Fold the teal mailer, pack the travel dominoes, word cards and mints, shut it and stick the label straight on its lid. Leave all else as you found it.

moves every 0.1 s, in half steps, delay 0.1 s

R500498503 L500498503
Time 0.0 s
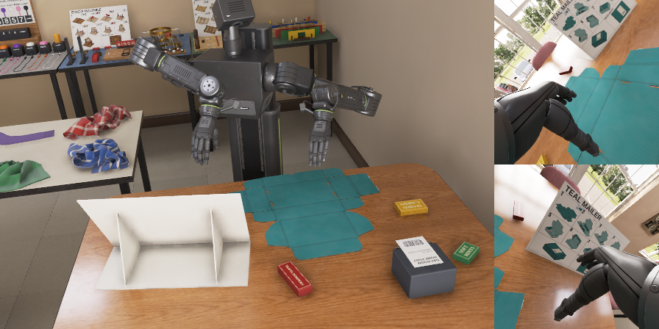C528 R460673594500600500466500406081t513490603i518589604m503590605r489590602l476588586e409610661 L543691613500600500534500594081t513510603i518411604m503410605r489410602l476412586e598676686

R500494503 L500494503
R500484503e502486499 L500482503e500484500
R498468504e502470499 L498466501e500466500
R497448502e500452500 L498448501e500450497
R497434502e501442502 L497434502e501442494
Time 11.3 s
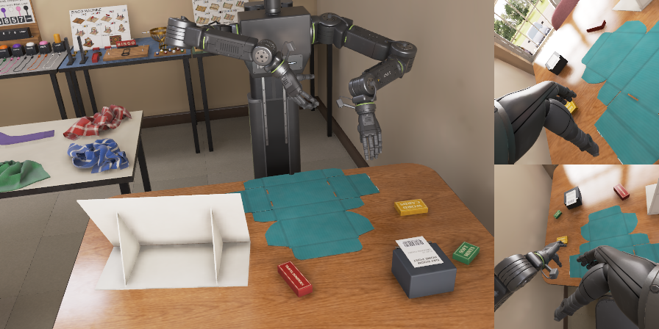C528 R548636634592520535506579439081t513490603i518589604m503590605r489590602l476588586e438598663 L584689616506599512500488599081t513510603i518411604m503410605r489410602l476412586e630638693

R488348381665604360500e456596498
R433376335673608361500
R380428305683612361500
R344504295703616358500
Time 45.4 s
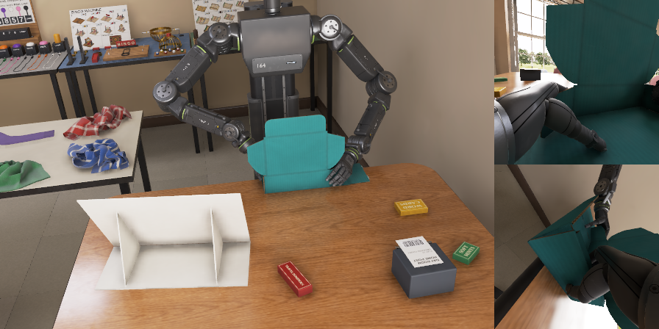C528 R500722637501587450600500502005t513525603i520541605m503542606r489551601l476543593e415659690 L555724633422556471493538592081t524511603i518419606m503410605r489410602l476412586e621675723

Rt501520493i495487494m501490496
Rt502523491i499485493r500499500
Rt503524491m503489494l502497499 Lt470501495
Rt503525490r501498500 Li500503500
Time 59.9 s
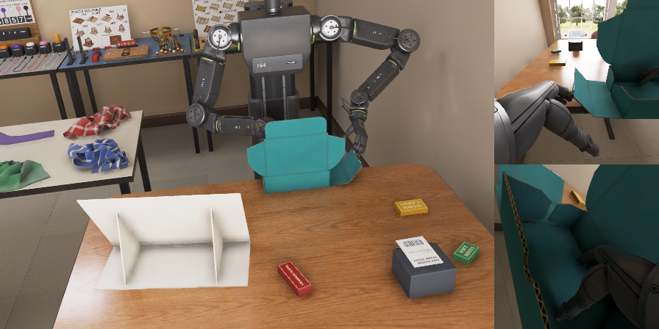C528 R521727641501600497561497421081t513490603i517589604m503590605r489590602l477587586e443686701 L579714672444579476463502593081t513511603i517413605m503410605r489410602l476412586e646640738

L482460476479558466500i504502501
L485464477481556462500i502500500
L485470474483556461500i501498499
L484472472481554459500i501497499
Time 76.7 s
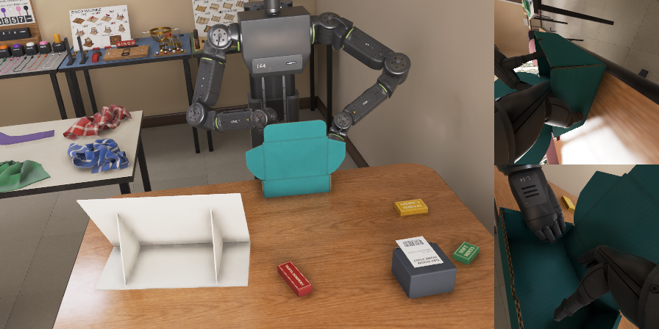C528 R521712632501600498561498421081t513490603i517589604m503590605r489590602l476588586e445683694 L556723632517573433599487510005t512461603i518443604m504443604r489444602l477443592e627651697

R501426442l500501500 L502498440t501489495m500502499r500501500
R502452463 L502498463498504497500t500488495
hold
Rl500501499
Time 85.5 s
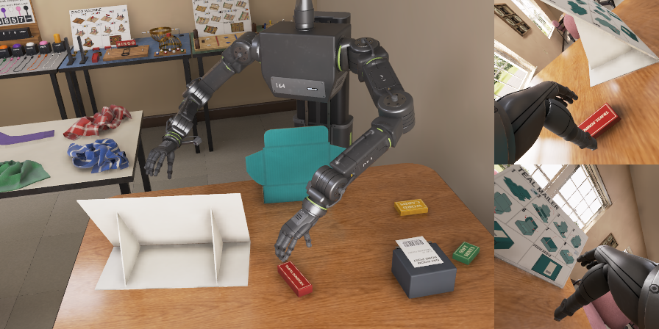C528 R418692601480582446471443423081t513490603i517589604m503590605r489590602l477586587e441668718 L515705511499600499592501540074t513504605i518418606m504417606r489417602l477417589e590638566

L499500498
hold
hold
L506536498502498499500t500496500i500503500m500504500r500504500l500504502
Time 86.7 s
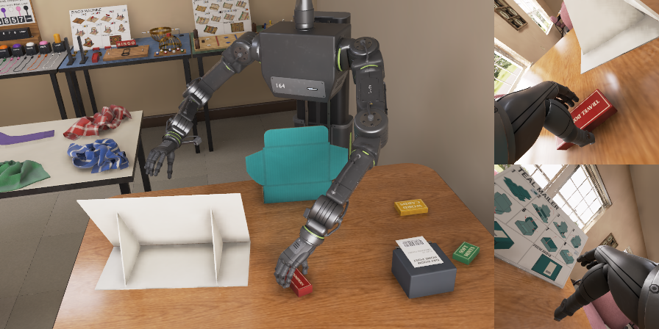C528 R418692601480582446471443423081t513490603i517589604m503590605r489590602l477586587e441668718 L514725508500600500591500542059t513497605i518424606m504427606r489426602l477427592e577651571

Lt500497500i500502500m500505500r500505500l500506500
Lt500497500i500503500m500505500r500505500l500506500
Lt500497500m500505500r500505500l500506500
Lt500497500m500506500r500505500l500506500
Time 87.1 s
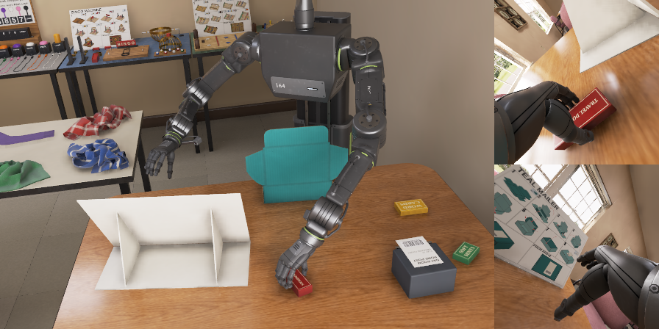C528 R418692601480582446471443423081t513490603i517589604m503590605r489590602l477586587e441668718 L514726508500600500591500542050t513493605i518427606m503434606r489433602l477437592e576652571

Lt500496500i500503500m500506500r500505500l500505500
Lm500506500r500505500l500502500
Lt499501500i500503500m500506500r500506500l500499500
L502488503i500504500m500501500r500506500
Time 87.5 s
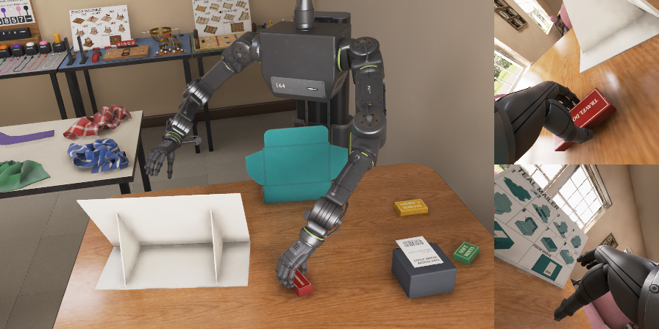C528 R418692601480582446471443423081t513490603i517589604m503590605r489590602l477586587e441668718 L514726508500600500591500542044t513492605i518430606m503439606r489438602l477441592e576651571

L502472503m500500499r500506500
L503438500i500505499r500501500e536456478
L503404500t500500499i500506500
L502382503i500506500
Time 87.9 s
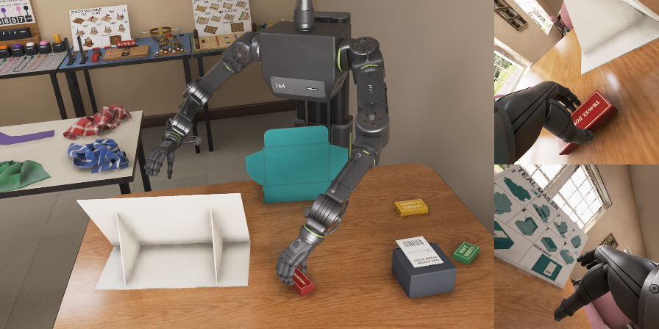C528 R418692601480582446471443423081t513490603i517589604m503590605r489590602l477586587e441668718 L514721508500600499591500542043t512494605i518435605m503440605r489443603l477439592e581646568

L504384505i500505500
L504414505i500506499
Li500506499
Li500505500
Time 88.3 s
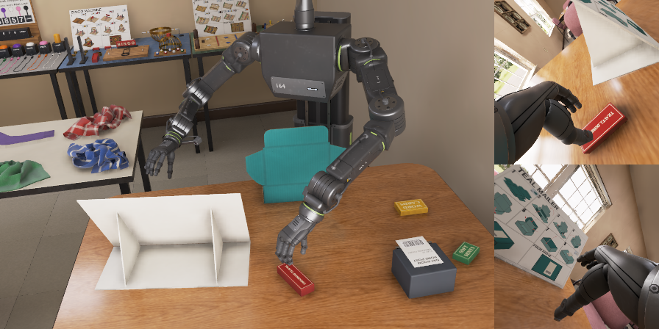C528 R419692601480582446471443423081t513490603i517589604m503590605r489590602l477586587e441668718 L514706508500600499591501542040t512494604i518442605m503440605r489442603l477439592e587638566

L501492502i500504500
Li500503500
Li500504500
Li500504500
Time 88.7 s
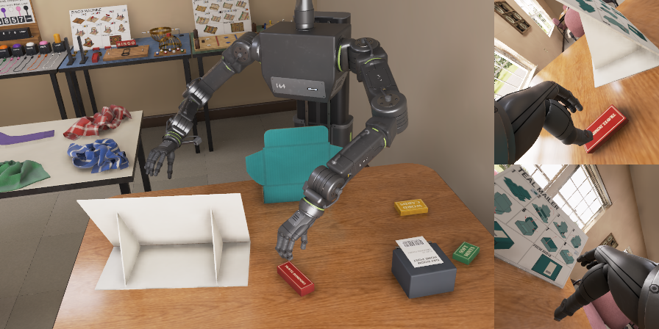C528 R418692601480582446471443423081t513490603i517589604m503590605r489590602l477586587e441668718 L514703508500600500591500542037t512494604i518447605m503440605r489442603l477439592e588637565

Li500504500
L502498503i500504500
L502496503i500504500
Li500504500
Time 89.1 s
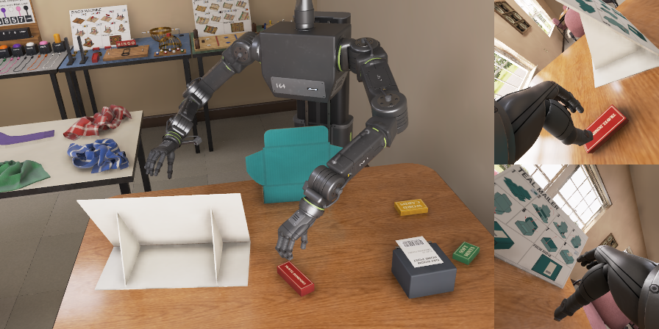C528 R418692601480582446471443423081t513490603i517589604m503590605r489590602l477586587e441668718 L514703509500600500591500542035t513494604i518452605m503440605r489442603l477439592e588637565

Li500505500
Lt500492500i500501499m500501500r500502499
Lt501482499i499505497m500504499r500503499l500501500
Lt500492500i500502500m500505500r500506500l500505500
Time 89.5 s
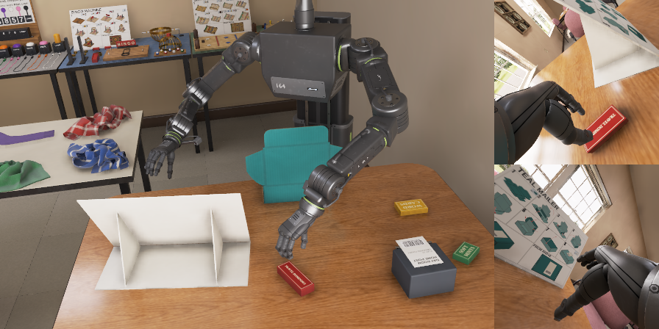C528 R418692601480582446471443423081t513490603i517589604m503590605r489590602l477586587e441668718 L514703509500600500591500542031t513492604i518457605m503440605r489443602l477439592e588637565

Lt500494500
Lt500496501m500504501r500504500l500505500
Lm500504500r500505500l500505500 B498499503
Lt500495500m500505500r500505500l500505500 B492495513
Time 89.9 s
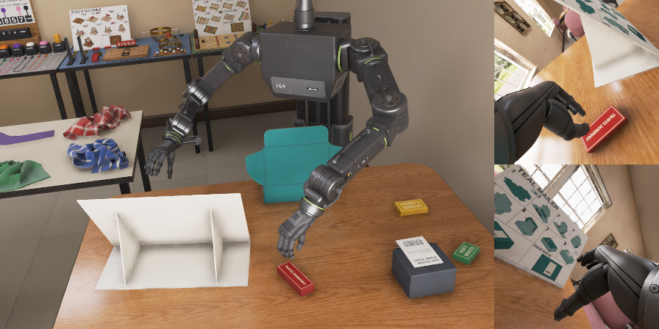C528 R418692601480582446471443423081t513490603i517589604m503590605r489590602l477586587e441668718 L514703509500600500591500542017t513481604i518458605m503445605r489448602l477444592e588637565

Lt500494500m500505500r500505500l500505500 B484488528
Lt499494500m500505500r500506500l500505500 B476482544
Lt500495500m500505500r500505500l500505500 B468476556
Lt500495500m500505500l500505500 B463472566
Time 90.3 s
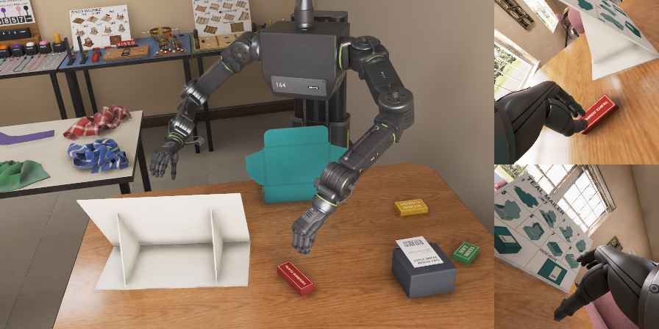C528 R424692599484582445477443421081t513490603i517589604m503590605r489590602l477586587e437668717 L526703513500600500588500548007t513474604i518459605m503451605r489454602l477450592e596636575

Lt500495500m500505500l500504500 B459469573
Lt500495500m500504500 B458468577
Lt500495500 B457467576
Lt500494500 B459468573
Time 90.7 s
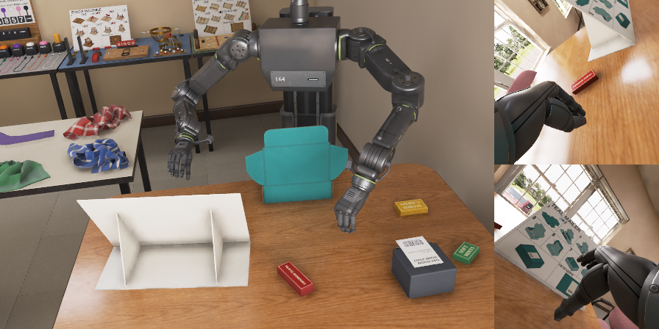C528 R439692596495582443493443418081t513490603i517589604m503590605r489590602l477586587e429668714 L556703532500600500576500564000t513469605i518459605m503457605r489458602l477456592e612637607

Lt501493498i499504499m500502499 B463471567
Lt502485494i499509497m501504498 B469476557
Lt501490496i499506498m500503499 B475482544
Lt501495498i500503499m500501500 B483488530
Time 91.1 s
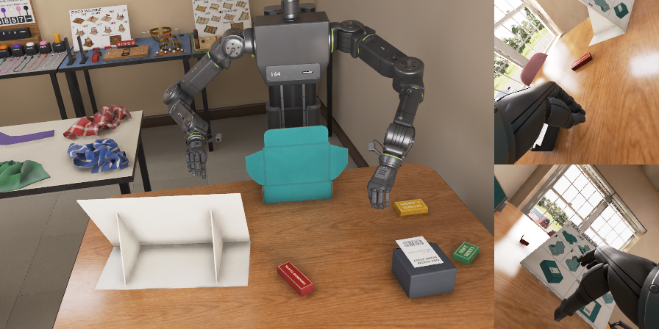C528 R453692596506582443508442419081t513490603i517589604m503590605r489590602l477586587e421668709 L580702556500600499563501578000t512465604i518458605m503459605r489458602l477456592e621637639

Lt501497499 B491494515
Lt501498499i500502499
hold
Lm500500499
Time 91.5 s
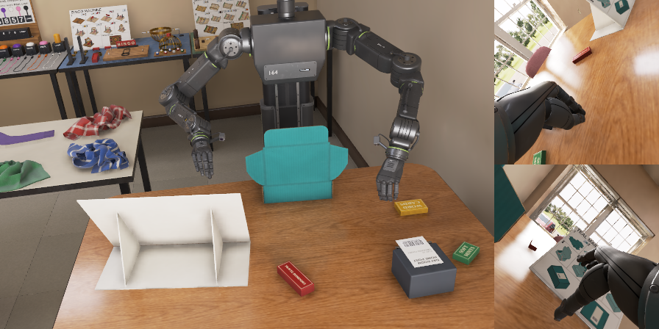C528 R457692596510582443513443419081t513490603i517589604m503590605r489590602l477586587e419668708 L586703563500600500558500581000t512466604i518459605m503459605r489458602l477456592e622637649

hold
Lt501495499
Lt501495498
hold
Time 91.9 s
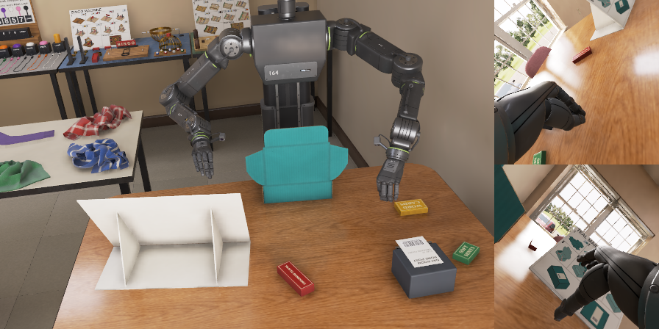C528 R457692596510582443513443419081t513490603i517589604m503590605r489590602l477586587e419668708 L586703563500600500558500581000t512467604i518460605m503459604r489458602l477456592e622637649

hold
L537462509500508500500
L573426517500514500500t500496499
L602398525500520500500
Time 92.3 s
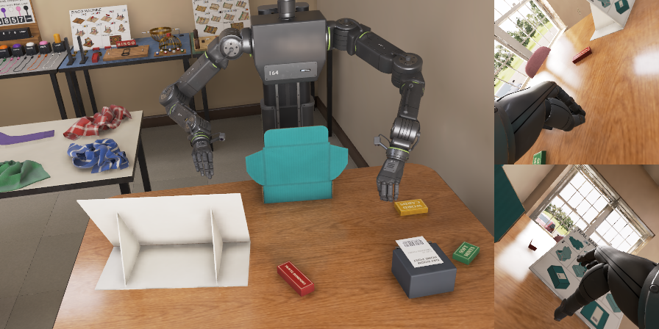C528 R457692596510582443513443419081t513490603i517589604m503590605r489590602l477586587e419668708 L587702563500600500559500581000t512466604i518460605m503459604r489458602l477456592e623636649

L606394537500524500500
L591406554500524500500
L570426575500526500500i500499500
L537452602500526500500e578472579
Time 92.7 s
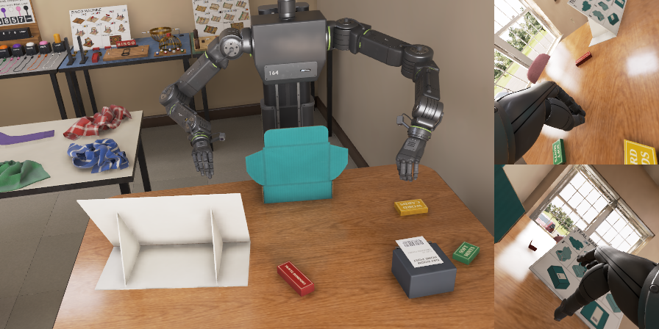C528 R457692596510582443513443419081t513490603i517589604m503590605r489590602l477586587e419668708 L604685569500600499569500573000t511467604i518460605m503459604r489458602l477456592e636630658

L511474627501526502500e579476591
L488496650501524502500
L475508662503524500500
L467516671503524500500
